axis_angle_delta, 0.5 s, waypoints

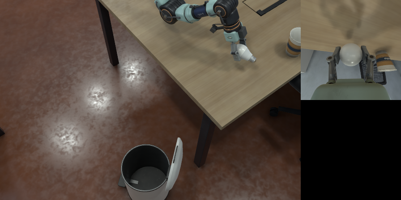R 628 151 831, 42 17 -89, -37 93 0, 56. Base. Camera 1145 -621 1877, -45 27 -85, 58 82 -4

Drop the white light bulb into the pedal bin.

position: 0.1 -0.1 0.0; gripper: 5.3
base: 4.9 -6.9 -0.1
